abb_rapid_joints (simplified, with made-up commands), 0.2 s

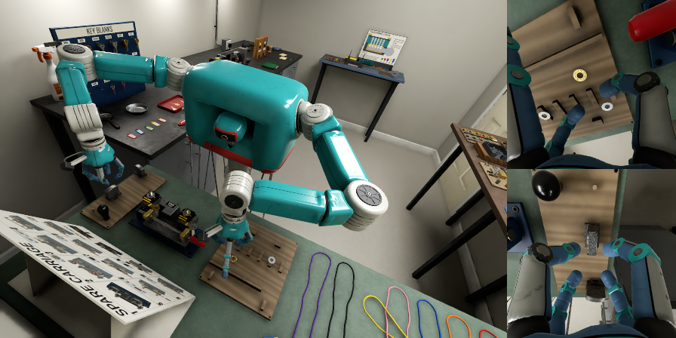R joints 81 66 -80 110 -86 80 14, 433 -257 105, -1 0 -100, -69 -72 0, 38, tips 0 -25 123, 26 0 123, 0 26 123, -25 0 123. L joints 67 52 -63 111 -98 92 3, 420 195 78, 1 0 -100, 38 -92 0, 27, tips 0 20 111, 94 0 110, 0 -20 111, -96 0 108. Torso joints 499. Base. Camera 750 343 661, -73 -26 -64, -43 89 14
T_ROB_R: MoveAbsJ [81.5,65.9,-79.7,110.4,-85.8,80.1,14.3], v10, fine, tool0;
T_ROB_R: g_MoveTo 37.6;
T_ROB_R: Set_thumb [0.0,-25.4,123.0];
T_ROB_R: Set_index [25.5,0.0,122.9];
T_ROB_R: Set_middle [0.0,25.5,123.1];
T_ROB_R: Set_ring [-25.3,0.0,122.9];
T_ROB_L: MoveAbsJ [67.4,52.4,-63.2,111.3,-98.0,91.9,3.2], v10, fine, tool0;
T_ROB_L: g_MoveTo 26.7;
T_ROB_L: Set_thumb [0.0,19.9,111.5];
T_ROB_L: Set_index [94.2,0.0,110.4];
T_ROB_L: Set_middle [0.0,-20.3,111.4];
T_ROB_L: Set_ring [-96.4,0.0,108.3];
Set_torso [498.6];
Set_base [0.0,0.0,0.0];

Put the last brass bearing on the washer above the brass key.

T_ROB_R: MoveAbsJ [81.4,65.9,-79.7,110.3,-85.8,80.1,14.2], v10, fine, tool0;
T_ROB_R: g_MoveTo 38.1;
T_ROB_R: Set_thumb [0.0,-25.9,123.6];
T_ROB_R: Set_index [25.9,0.0,123.0];
T_ROB_R: Set_middle [0.0,25.9,123.2];
T_ROB_R: Set_ring [-25.7,0.0,123.0];
T_ROB_L: MoveAbsJ [64.6,54.4,-63.8,111.3,-99.9,89.8,3.3], v150, fine, tool0;
T_ROB_L: g_MoveTo 26.9;
T_ROB_L: Set_thumb [0.0,19.8,111.5];
T_ROB_L: Set_index [96.3,0.0,108.3];
T_ROB_L: Set_middle [0.0,-20.0,111.0];
T_ROB_L: Set_ring [-96.9,0.0,107.9];
